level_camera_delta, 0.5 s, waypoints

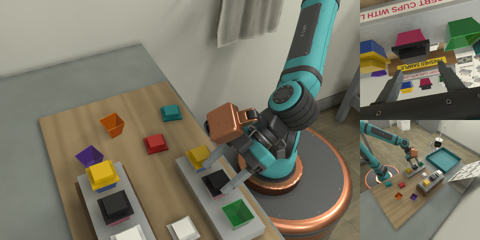R 90 644 463, -70 61 -37, 47 0 -88, 68. Camera 755, 1 71 70, 100 -1 0

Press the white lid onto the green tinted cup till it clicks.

R455482455500429499500
